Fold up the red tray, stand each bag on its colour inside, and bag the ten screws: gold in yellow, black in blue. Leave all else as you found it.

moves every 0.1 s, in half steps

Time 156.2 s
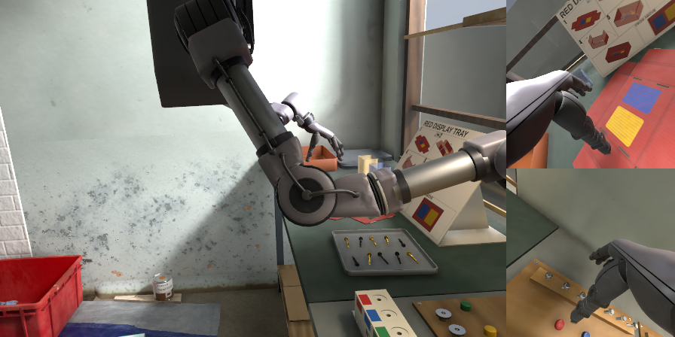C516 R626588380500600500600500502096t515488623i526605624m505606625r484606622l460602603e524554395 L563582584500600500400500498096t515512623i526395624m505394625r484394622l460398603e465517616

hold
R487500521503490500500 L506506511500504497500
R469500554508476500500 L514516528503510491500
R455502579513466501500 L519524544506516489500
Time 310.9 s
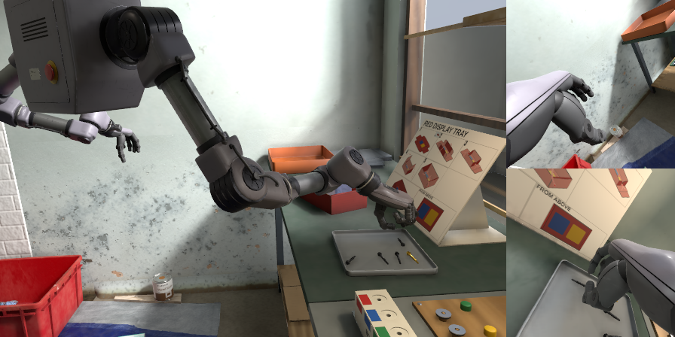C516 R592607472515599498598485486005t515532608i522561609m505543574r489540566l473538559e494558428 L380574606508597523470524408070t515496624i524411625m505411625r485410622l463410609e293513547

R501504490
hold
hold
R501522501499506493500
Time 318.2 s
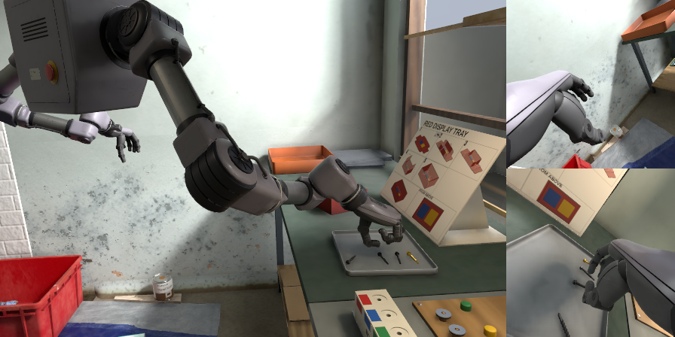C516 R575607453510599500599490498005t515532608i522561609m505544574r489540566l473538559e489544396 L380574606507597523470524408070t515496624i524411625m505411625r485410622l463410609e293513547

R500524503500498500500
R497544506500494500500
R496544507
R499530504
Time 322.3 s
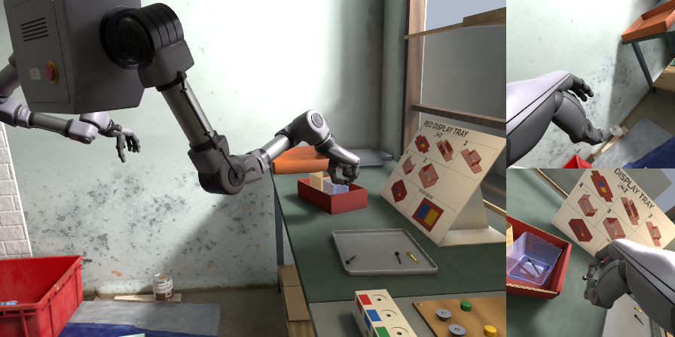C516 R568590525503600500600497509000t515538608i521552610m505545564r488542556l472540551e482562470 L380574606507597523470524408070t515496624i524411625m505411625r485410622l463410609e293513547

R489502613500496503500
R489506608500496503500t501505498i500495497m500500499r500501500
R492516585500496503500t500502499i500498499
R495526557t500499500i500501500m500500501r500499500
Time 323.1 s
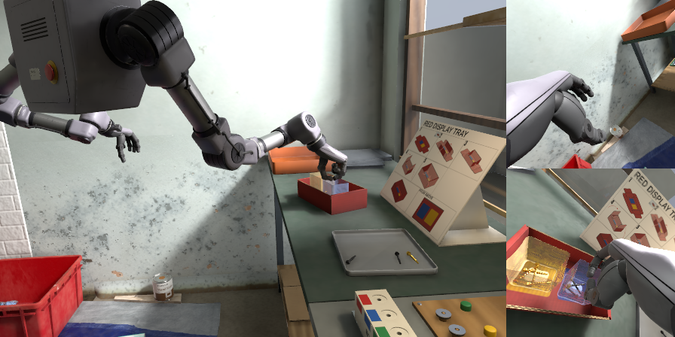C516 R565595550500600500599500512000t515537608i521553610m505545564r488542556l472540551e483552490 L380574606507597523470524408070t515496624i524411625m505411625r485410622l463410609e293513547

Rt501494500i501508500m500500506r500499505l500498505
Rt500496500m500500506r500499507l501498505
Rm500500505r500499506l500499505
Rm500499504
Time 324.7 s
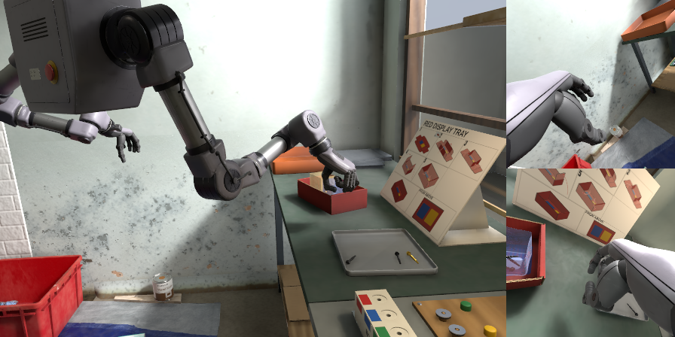C516 R561593507494600504596507472006t515531608i522561610m505543574r489540566l473537559e481564460 L380574606508597523470524408070t515496624i524411625m505411625r485410622l463410609e293513547

R492528391500530506500
R491530393501530504500
R491530390501530504500
R489530388500530506500
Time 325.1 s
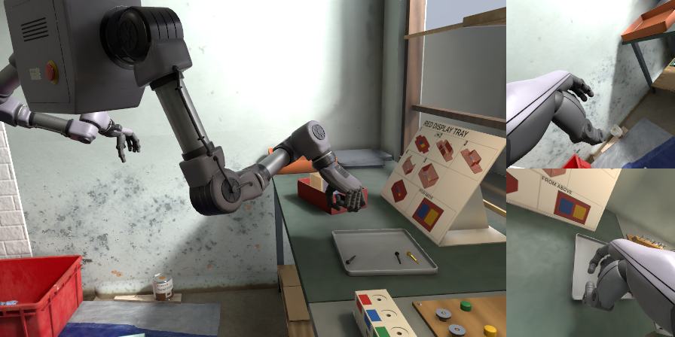C516 R559599485492599507587511452006t515531608i522561610m505543574r489540566l473537559e482565438 L380574606508597523470524408070t515496624i524411625m505411625r485410622l463410609e293513547

R491528393500530506500
R491528393500530506500
R492528394501530504500
R491528395503530506500
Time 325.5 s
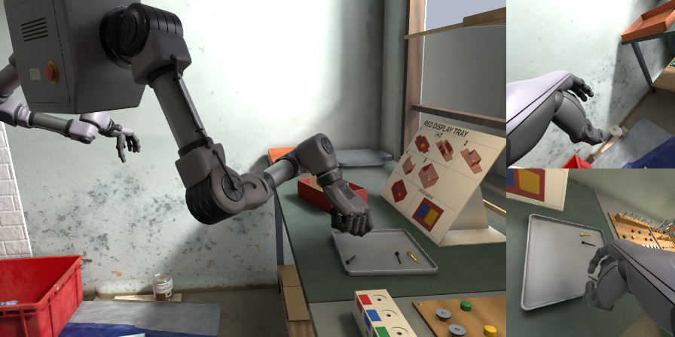C516 R557605462490599510574514434006t515531608i522561610m505543574r489540566l473537559e485558415 L380574606508597523470524408070t515496624i524411625m505411625r485410622l463410609e293513547

R492520425501522504500
R498508465
hold
hold
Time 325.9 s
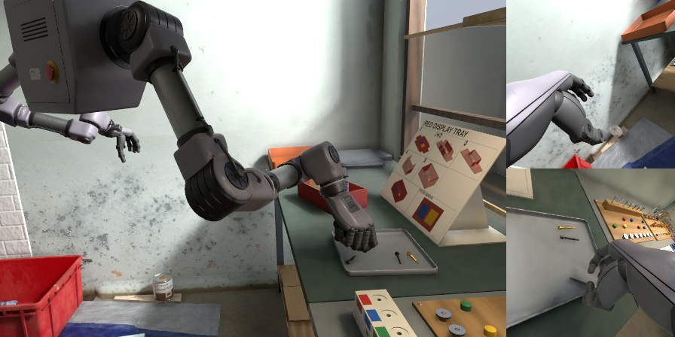C516 R556608452490599512567516428006t515531608i522561610m505543574r489540566l473537559e487552405 L380574606507597523470524408070t515496624i524411625m505411625r485410622l463410609e293513547

R499522501
R500542500500502500500
R499546504
R501530504
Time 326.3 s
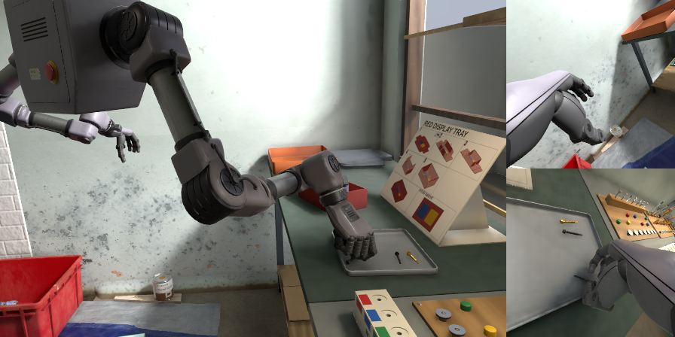C516 R556614453489599512566516427006t515531608i522561610m505543574r489540566l473537559e484555409 L380574606507597523470524408070t515496624i524411625m505411625r485410622l463410609e293513547

R501516501
R500506497
Rt500501501
Ri500498500
Rt500505500i499495500
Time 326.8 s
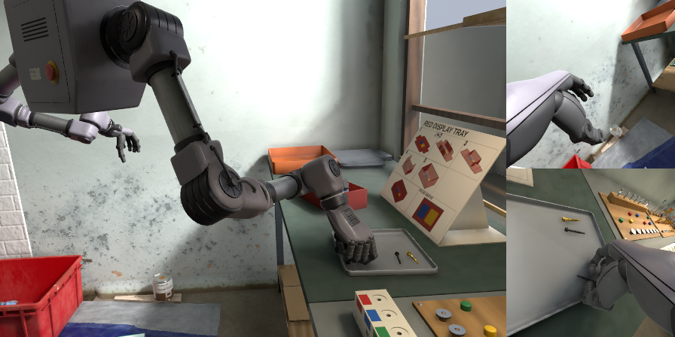C516 R557616453490599512566516427005t515532608i522560610m505543574r489540566l473537559e484556410 L380574606507597523470524408070t515496624i524411625m505411625r485410622l463410609e293513547

hold
Rt500504500i500495500
Rt500503500i500495500
Rt500503500i500495500
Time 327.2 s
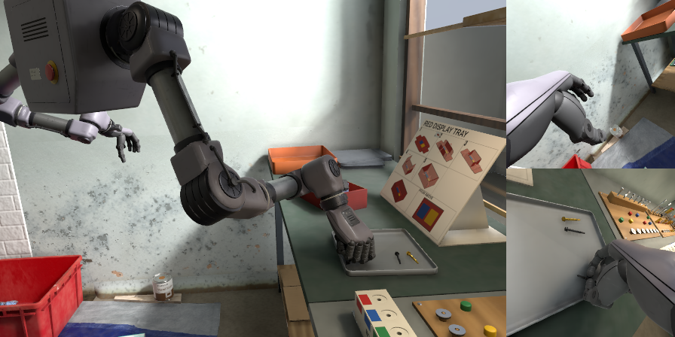C516 R557616453490599512566516427000t516536608i522555610m505543574r489540566l473537559e484556410 L380574606507597523470524408070t515496624i524411625m505411625r485410622l463410609e293513547

Rt500503500i500496500
Rt500499500i500499500
Rt500502498i500498498m500500499
Rt500504498i500497497m500500497r500500498l500500498
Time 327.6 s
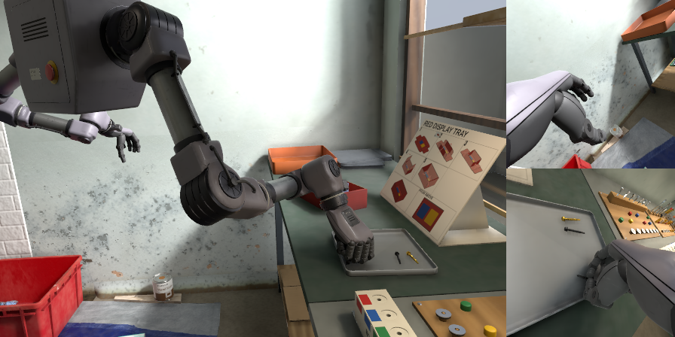C516 R556616453490599512566516427000t516537608i521551610m505544574r489540566l473537559e484556410 L380574606507597523470524408070t515496624i524411625m505411625r485410622l463410609e293513547

Rt500504498r500500497
R500492500t500505498i499495497m500500497r500500497l500500497
R500482500m500500497r500500497
R500468500t501506498m500500497r500500497l500500498
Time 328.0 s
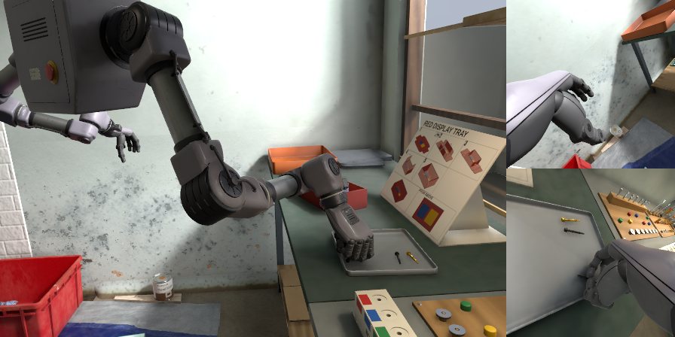C516 R556614453490599512566516427000t515537608i521551609m505544570r489540562l473537556e484555409 L380574606507597523470524408070t515496624i524411625m505411625r485410622l463410609e293513547

R500462500t501504499i500497499m500500497r500500497l500500498
R500472500t501503499m500500497r500501498
Rl500501499
R500498500r500501500
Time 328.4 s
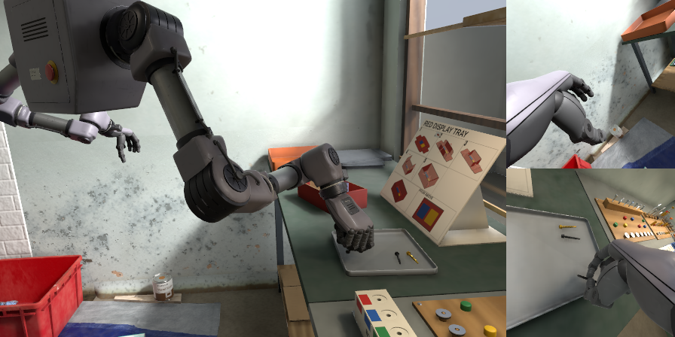C516 R556609453490599512567516427000t516538608i521552610m505544566r488541559l473538554e486553406 L380574606507597523470524408070t515496624i524411625m505411625r485410622l463410609e293513547

Rl500501499
R501498507500498500500
R505486544499488499500
R509474585499476496500
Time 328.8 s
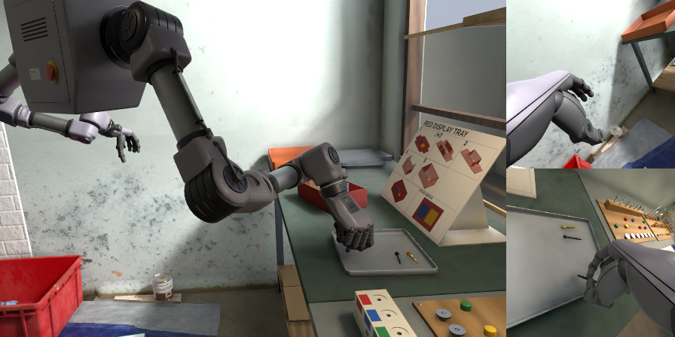C516 R557608455490599511569515429000t516538608i521552610m505544566r488541559l473539554e486555409 L380574606507597523470524408070t515496624i524411625m505411625r485410622l463410609e293513547

R511468612499470496500m500500501
R511468612499468496500t501504498i500496497m500501500
R511466609497468494500t501503498i500497498r500501499
R511468609497468494500
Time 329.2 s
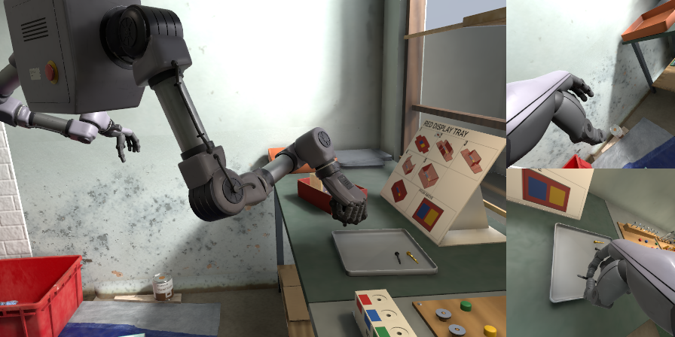C516 R559601478491599508583512446000t516538608i521551610m505544566r488541559l473539553e483564432 L380574606507597523470524408070t515496624i524411625m505411625r485410622l463410609e293513547

R509468610499470496500
R511466612500470494500r500500501
R511468609499468493500m500499501
R509470607499468493500
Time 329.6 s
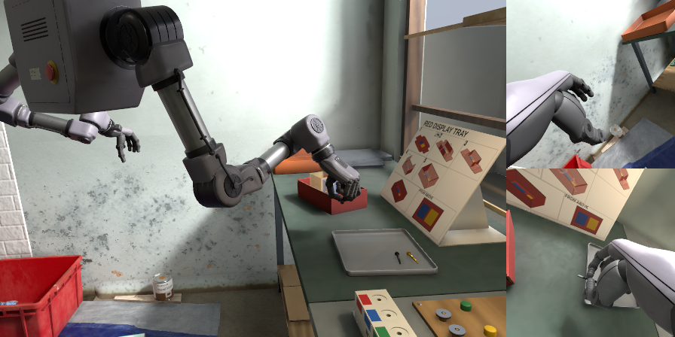C516 R561594501493600504594508466000t516537608i521551610m505544566r488542559l473539553e481565454 L380574606507597523470524408070t515496624i524411625m505411625r485410622l463410609e293513547

R509474610500468494500
R511480612500468494500
R511490612499468496500
R511498612499468496500t501504498i500496498m500501499r500500499
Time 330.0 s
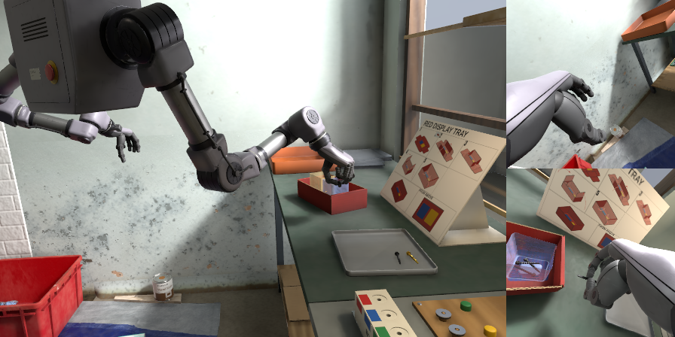C516 R563590524496600502599504488000t516537608i521551610m505544567r488542560l473539553e481561473 L380574606507597523470524408070t515496624i524411625m505411625r485410622l463410609e293513547

R511502612500468494500t501505498m500501498r500500498l500501499
R509506607500470494500t501504498
R506518585500476494500t500501499i500499499m500499500r500500501
R505528555501484496500t500499500i500501500m500499502l500499501
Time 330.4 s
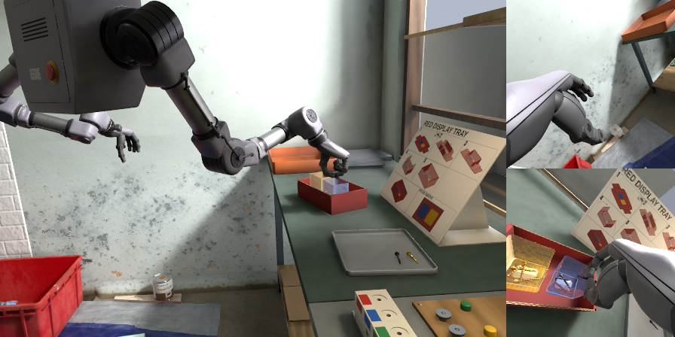C516 R565591545499600500600501509000t516537608i521551610m505544565r488542558l472540553e483554487 L380574606507597523470524408070t515496624i524411625m505411625r485410622l463410609e293513547

R502526524501492499500
R503514506t500499500i500501500m500500501
R501506499t500497500i500505500m500500502r500499502l500500502
Rt500494500i501508500m500500504r500499504l500499503
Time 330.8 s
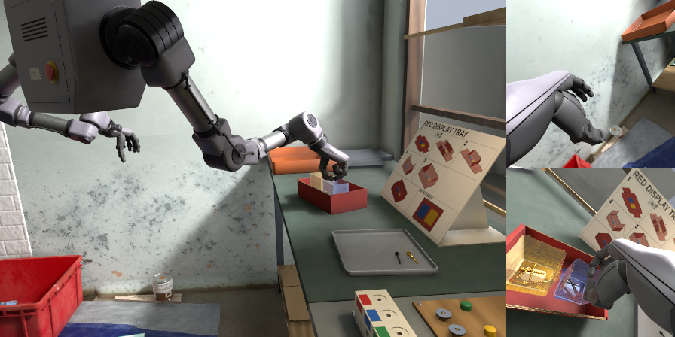C516 R566594549500600500599500513000t515536608i521553610m505544567r488542560l473538554e483553489 L380574606507597523470524408070t515496624i524411625m505411625r485410622l463410609e293513547

Ri501507500m500500505r500499505l500499504
Rt500498500m500500505r500499504l500499504
hold
hold
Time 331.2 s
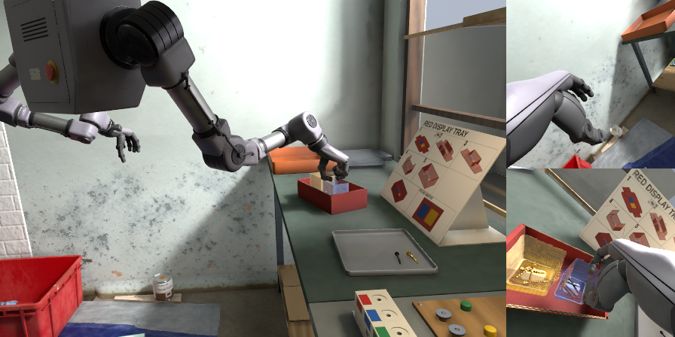C516 R566595549500600500599500513005t515532608i522560610m505543573r489540565l473537559e483553488 L380574606507597523470524408070t515496624i524411625m505411625r485410622l463410609e293513547

R506484477500502500500r500500501
R508472452499506499500
R515476419499512499500
R519490398499514499500
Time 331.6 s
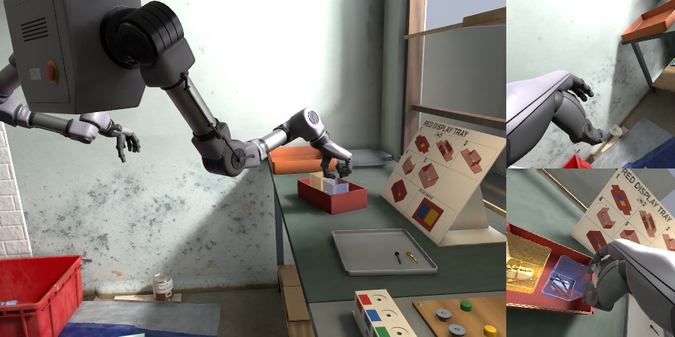C516 R567591540501600500600499508005t516532608i522560610m505543574r489540566l473537559e483556483 L380574606508597523470524408070t515496624i524411625m505411625r485410622l463410609e293513547

R522498387500514497500
R522502387501516499500
R520508388500516500500
R519516392499514499500
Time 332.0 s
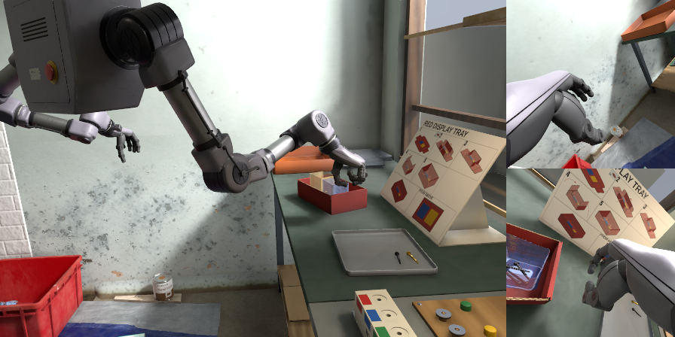C516 R572591516502600500600498497005t516532608i522560610m505543574r489540566l473537559e486562464 L380574606508597523470524408070t515496624i524411625m505411625r485410622l463410609e293513547

R519524392499514499500
R519528395499514499500
R520528394499514499500
R520528394500514497500
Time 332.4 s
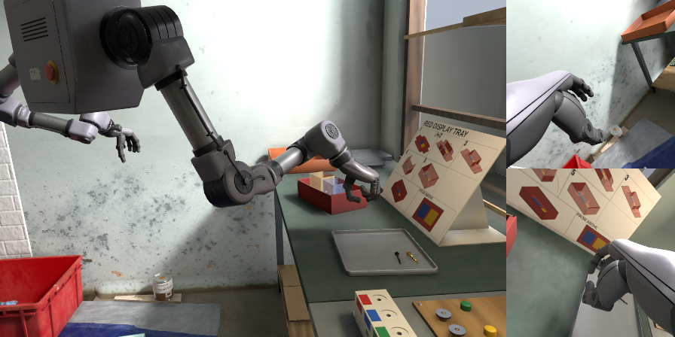C516 R576596494503600499599497488005t516532608i522560610m505543574r489540566l473537559e489563444 L380574606508597523470524408070t515496624i524411625m505411625r485410622l463410609e293513547

R519528392500516497500
R520528394499516499500
R520528394500514500500
R520528394500514500500
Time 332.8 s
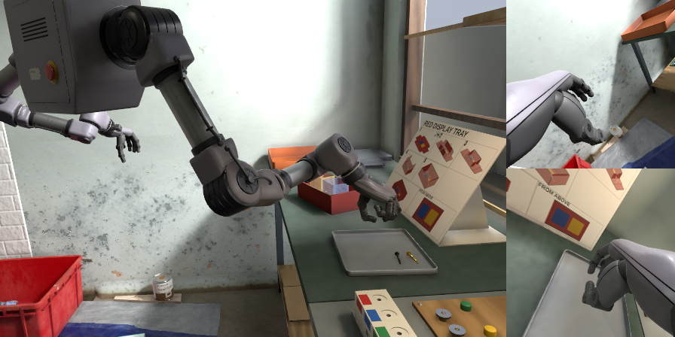C516 R580602475504600499597496478005t516532608i522560610m505543574r489540566l473537559e492558424 L380574606508597523470524408070t515496624i524411625m505411625r485410622l463410609e293513547

R519528392500514497500
R518526399500514497500
R511518435
hold
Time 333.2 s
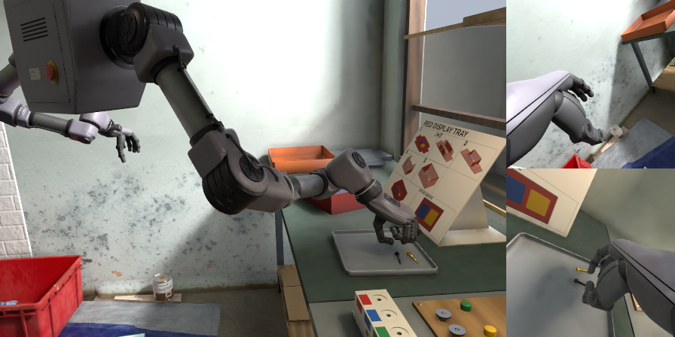C516 R584607453505600499595495469005t516532608i522560610m505543574r489540566l473537559e494550409 L380574606508597523470524408070t515496624i524411625m505411625r485410622l463410609e293513547

hold
hold
hold
hold
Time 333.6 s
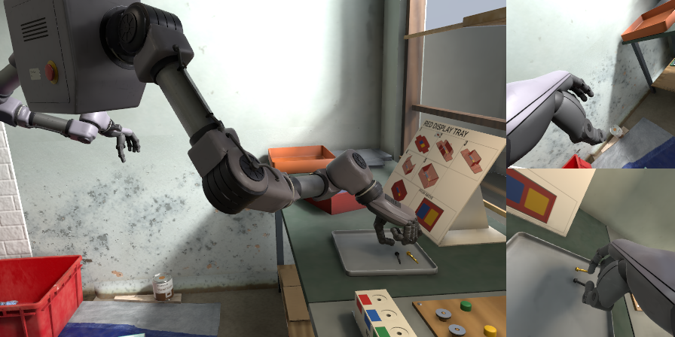C516 R584607453505600499595495469005t516532608i522560610m505543574r489540566l473537559e494550409 L380574606507597523470524408070t515496624i524411625m505411625r485410622l463410609e293513547

R501522501500498500500
R501542501500496500500
R499544501500496500500
R499532501
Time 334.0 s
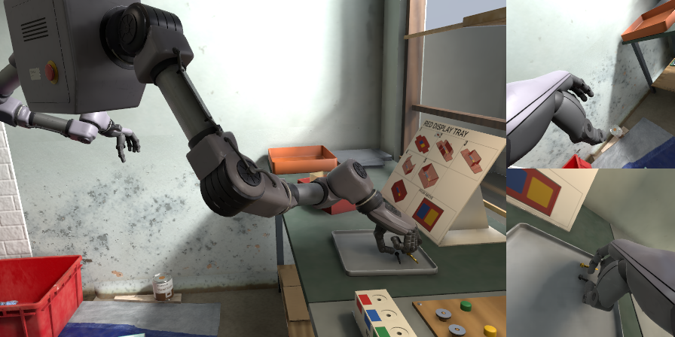C516 R584613453505600499595495470005t516532608i522560610m505543574r489540566l473537559e492553412 L380574606507597523470524408070t515496624i524411625m505411625r485410622l463410609e293513547

R500516500
hold
hold
Rt500502500i500499500
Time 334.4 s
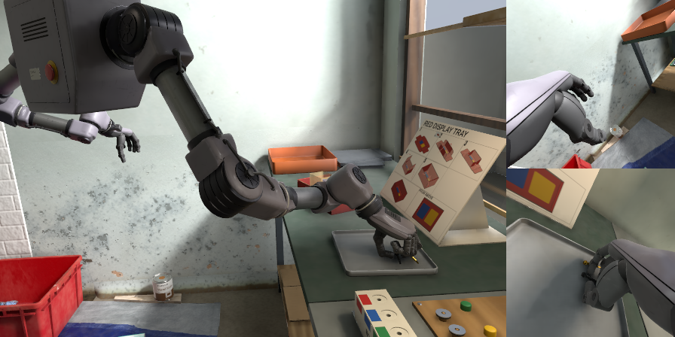C516 R584616453505600499596495471005t516532608i522560609m505543574r489540566l473537559e492554413 L380574606507597523470524408070t515496624i524411625m505411625r485410622l463410609e293513547

Rt500505500i500495500
hold
Rt500504500i500495500
Rt500503500i500495500
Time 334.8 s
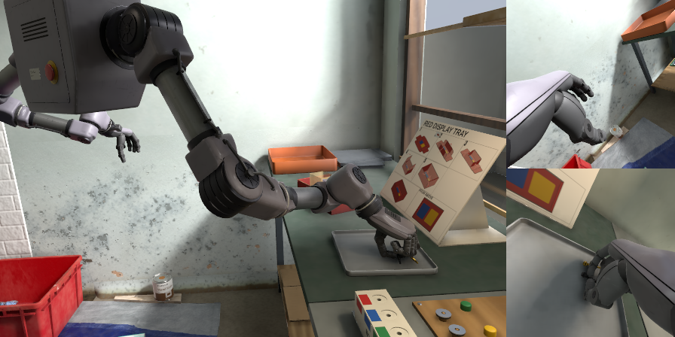C516 R584616453505600499596495471000t516537608i522555609m505543574r489540566l473537559e492554413 L380574606507597523470524408070t515496624i524411625m505411625r485410622l463410609e293513547

Rt500503500i500495500
Rt500503500i500498500
Rt500501499i500499499
R500502500t501503497i500497497m500500498r500500498l500501499
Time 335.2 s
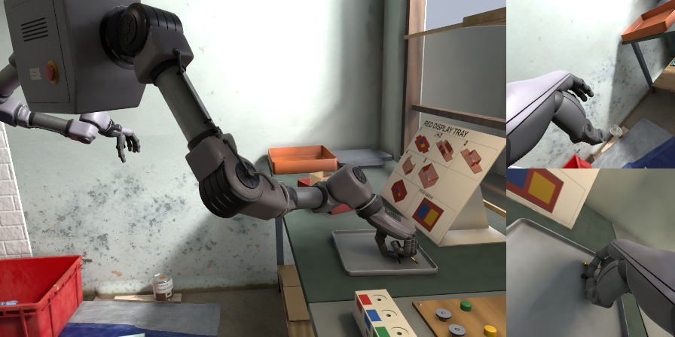C516 R584616453505600499596495471000t515538609i521553610m505543574r489540566l473537559e492554413 L380574606507597523470524408070t515496624i524411625m505411625r485410622l463410609e293513547

Ri500496497m500500497r500500497l500500498
R500500500t501504499i500495498m500500497r500500497l500500497
R500492500t501505499m500500497r500500497
R500482500t501505498i500495497m500500497r500500497l500500498
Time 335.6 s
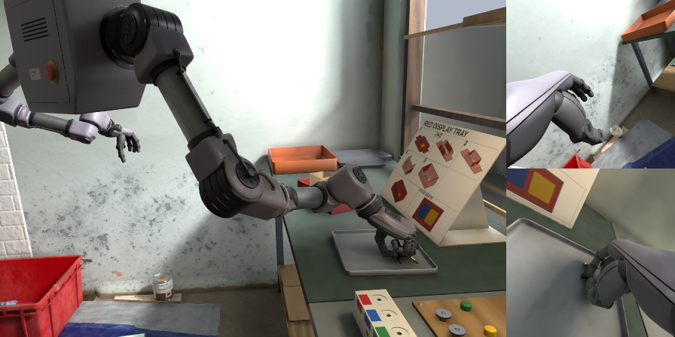C516 R584615453505600499596495471000t515538608i521552610m505543570r489540563l473538556e492554413 L380574606507597523470524408070t515496624i524411625m505411625r485410622l463410609e293513547

R500468500t501507497i499494496m500500497r500500497l500500498
R500462500
R500472500i499493496m500500497r500501497l500501498
hold
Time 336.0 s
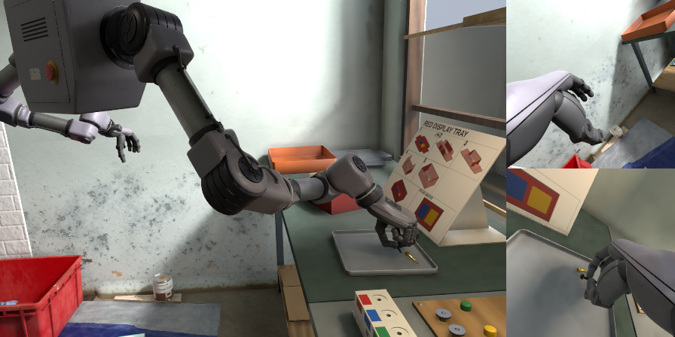C516 R584609453505600499596494471000t515538609i521552610m505544567r489541559l473538554e494551409 L380574606508597523470524408070t515496624i524411625m505411625r485410622l463410609e293513547

Rm500500497r500501498l500501498
hold
R500498506499498501500t502507496m500501498r500501498l500501498
R493486544499494501500
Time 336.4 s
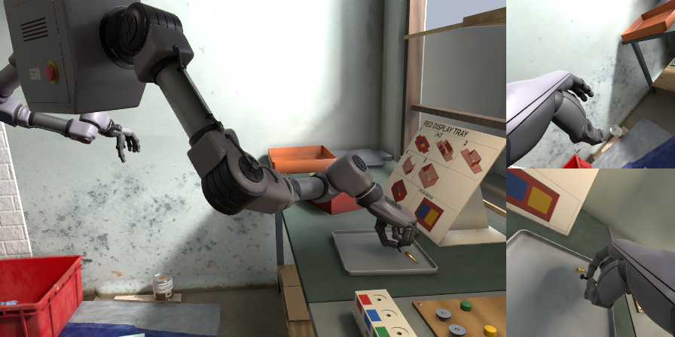C516 R584609453505600499596495471000t515538609i521552610m505544564r488542557l473539552e494551409 L380574606507597523470524408070t515496624i524411625m505411625r485410622l463410609e293513547

R485474586500490500500
R480468612501488501500
R478466610500486503500
R480466606500486503500
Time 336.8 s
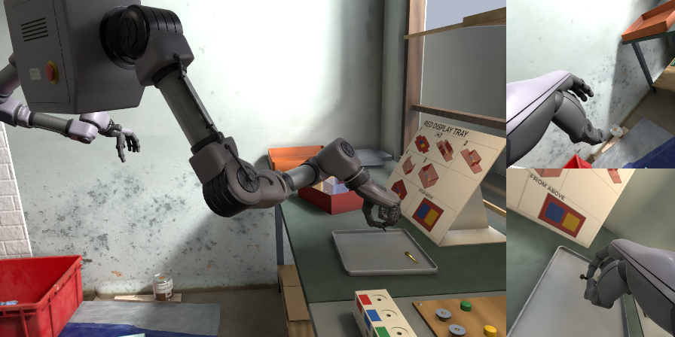C516 R580603473504600499598496479000t515538609i521552610m505545563r488542556l472539551e492558424 L380574606507597523470524408070t515496624i524411625m505411625r485410622l463410609e293513547

R480466609501486501500
R480466612501486501500
R480466612500486503500
R481468608499486501500
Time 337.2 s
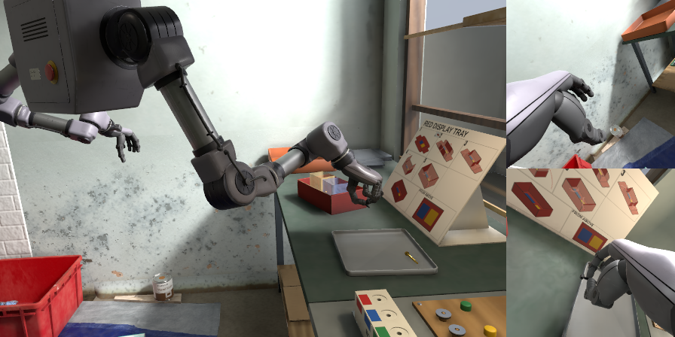C516 R576595496503600500599497489000t515538609i521552610m505545563r488542556l472539551e489563445 L380574606507597523470524408070t515496624i524411625m505411625r485410622l463410609e293513547

R480470609500486500500
R480476609501486501500
R478484610500486503500
R480492612500486503500
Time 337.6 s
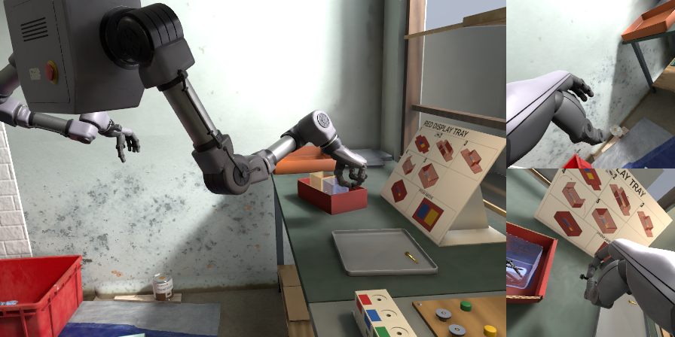C516 R571590519502600499600498499000t515538609i521552610m505545563r488542556l472539551e486561467 L380574606507597523470524408070t515496624i524411625m505411625r485410622l463410609e293513547

R477498615501486501500
R478502613501486501500
R478506610501486501500t502506497i500495497l500501500
R484516588501490501500t501502499i500498499
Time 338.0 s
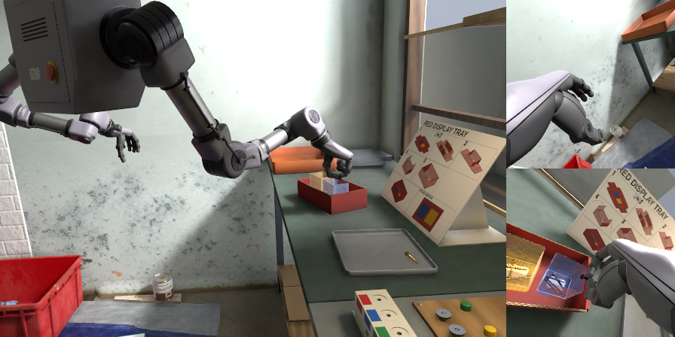C516 R567590542500600500600500510000t515538609i521552610m505545563r488542556l472540551e483555485 L380574606507597523470524408070t515496624i524411625m505411625r485410622l463410609e293513547

R489526559500494500500t500499500i500501500l500499500
R495524525500496500500l500499500
R499514507t500498500i500502500
R501506499t500496500i500505500m500499504r500499503l500499503
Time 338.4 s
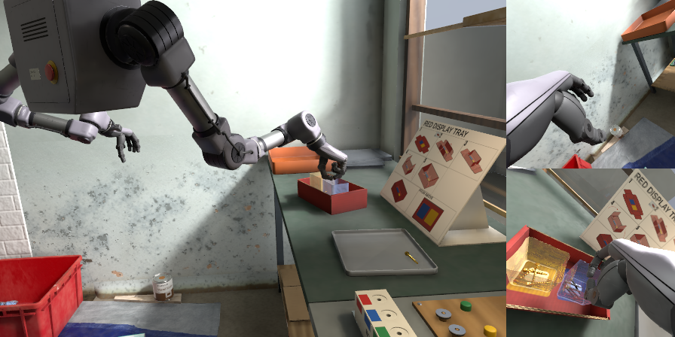C516 R565595550500600499599500513000t515537609i521553610m505545563r488542556l472539551e483552490 L380574606507597523470524408070t515496624i524411625m505411625r485410622l463410609e293513547

Rt501494500i501508500m500499507r500498506l500499505
Rm500499507r500498506l500499506
Rt500498500m500500506r500499506l500499505
Rm500500504r500500504
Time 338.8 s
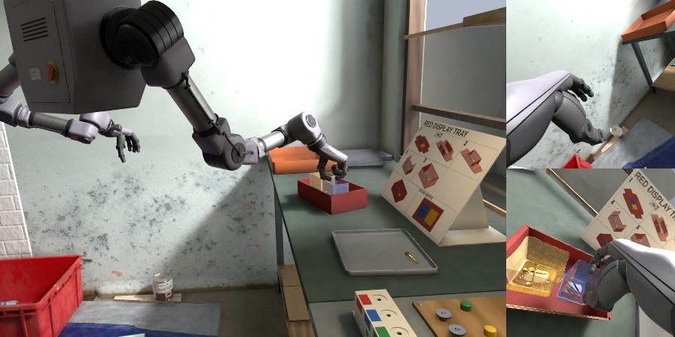C516 R565595550500600500599500513005t516532609i522560610m505543570r489540562l473538557e483552490 L380574606507597523470524408070t515496624i524411625m505411625r485410622l463410609e293513547

R503492491r500500503
R505478475501502499500m500500502l500500501
R514472449500504497500r500500501
R521482419500504497500
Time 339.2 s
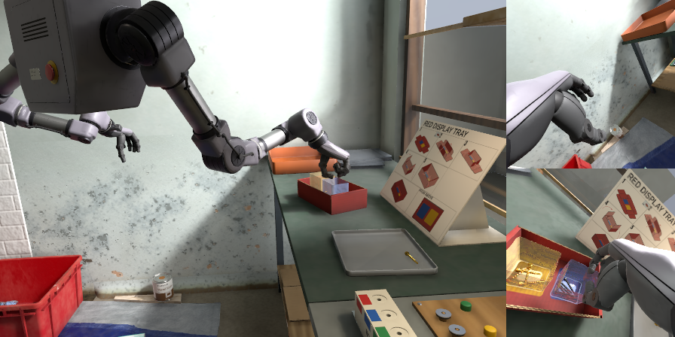C516 R567591545501600500599499512005t515532609i522561610m505543574r489540566l473537559e483554486 L380574606507597523470524408070t515496624i524411625m505411625r485410622l463410609e293513547

R528492401499506496500
R528498392500506494500
R526502397500506494500
R526506399500506497500
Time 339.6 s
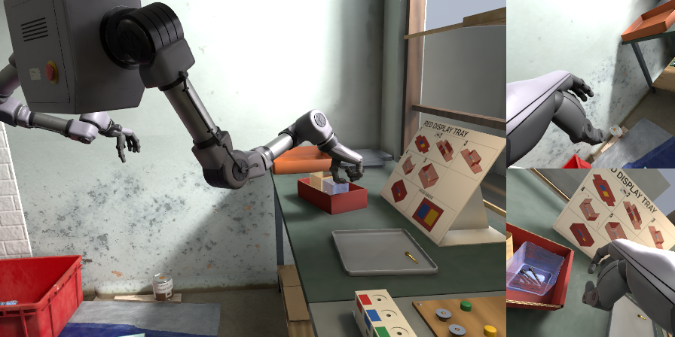C516 R572590524505600500600495508005t515532609i522561610m505543574r489540566l473537559e485561469 L380574606508597523470524408070t515496624i524411625m505411625r485410622l463410609e293513547

R528512401500506497500
R528518401500506494500
R526524402500506494500
R525526401499506496500
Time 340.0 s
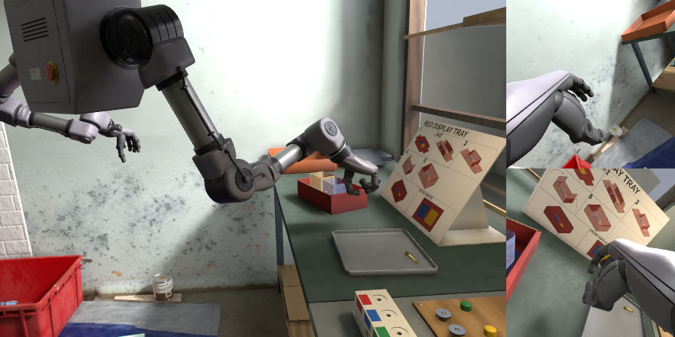C516 R578594503508600500600492503005t515532609i522561610m505543574r489540566l473537559e489563449 L380574606508597523470524408070t515496624i524411625m505411625r485410622l463410609e293513547

R526524405499504496500
R528526404500504494500
R526526402501506496500
R525526404501506496500
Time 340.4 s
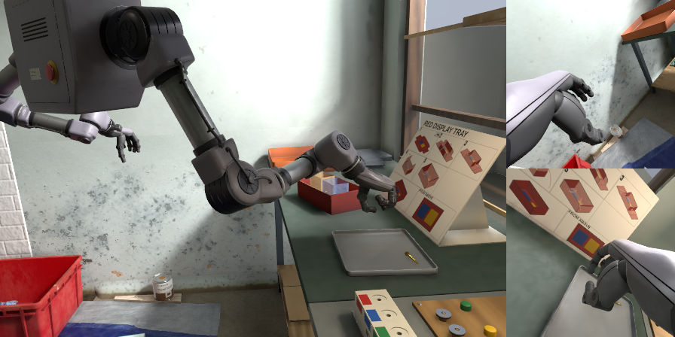C516 R583599486511599500599489501005t515532609i522561610m505543574r489540566l473537559e492559429 L380574606508597523470524408070t515496624i524411625m505411625r485410622l463410609e293513547

R525526404500506494500
R525526404499506496500
R526526402499506496500
R526526402500504494500
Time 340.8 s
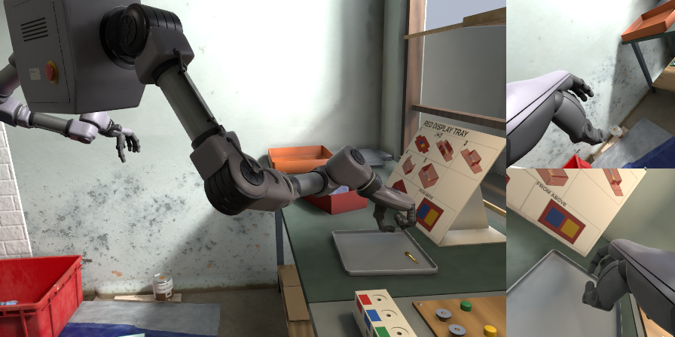C516 R589605463514599499599486496005t515532609i522561610m505543574r489540566l473537559e494552412 L380574606508597523470524408070t515496624i524411625m505411625r485410622l463410609e293513547

R521520422501504496500
R510512456
hold
R500500503
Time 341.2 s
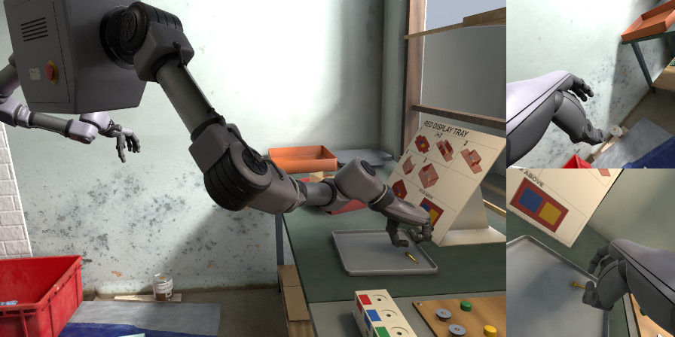C516 R592607452515599500599485494005t515532609i522561610m505543574r489540566l473537559e495547405 L380574606508597523470524408070t515496624i524411625m505411625r485410622l463410609e293513547

hold
hold
R497522500500496500500
R494544500500492500500
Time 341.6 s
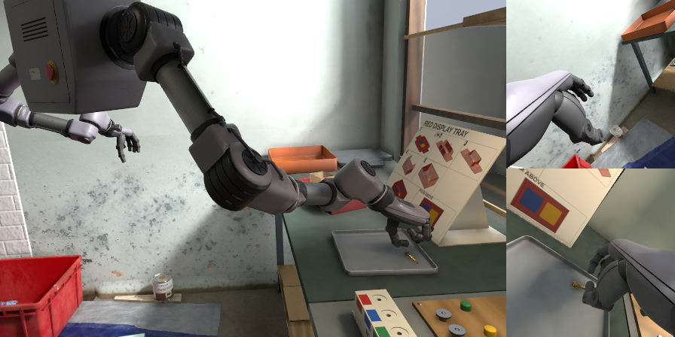C516 R592607453516599499599484494005t515532609i522561610m505543574r489540566l473537559e495548406 L380574606507597523470524408070t515496624i524411625m505411625r485410622l463410609e293513547

R494546500
R499532499
R503514500
R501504501
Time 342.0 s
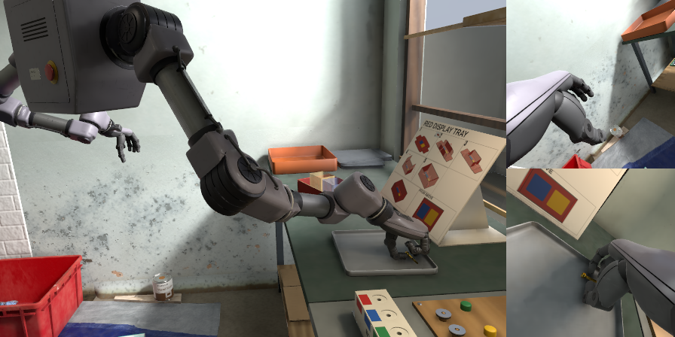C516 R591616453516599500599484498005t515532608i522561610m505543574r489540566l473537559e493551409 L380574606507597523470524408070t515496624i524411625m505411625r485410622l463410609e293513547

hold
Rt501501500i500498500
Rt500504500i499495500
hold
